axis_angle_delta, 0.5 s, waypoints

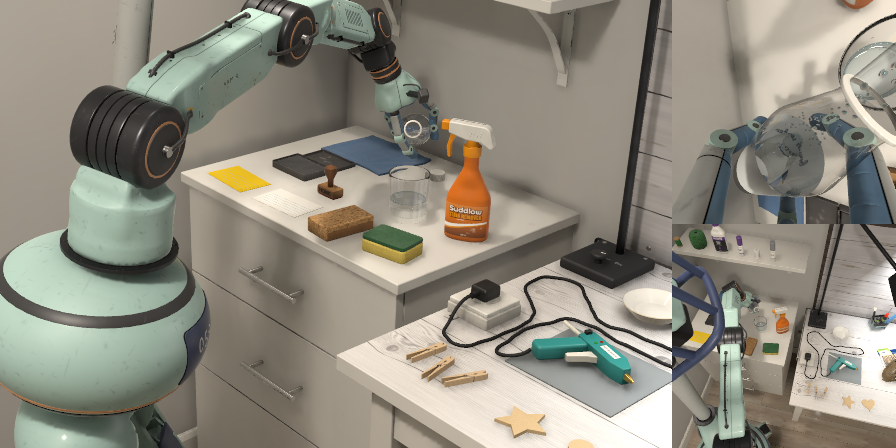R 380 684 121, 43 16 -89, -88 -12 -45, 66, tips 0 -29 152, 35 22 150, -43 33 150. Camera 348 -1417 870, -6 91 -41, 100 7 2

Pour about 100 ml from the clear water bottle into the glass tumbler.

position: 0.8 -0.3 1.0; rotation: -0.37 -0.86 0.34 3.0; gripper: 5.1; thumb: 0.0 2.3 -0.8; index: -0.5 -1.0 0.0; middle: 0.4 -1.3 0.0
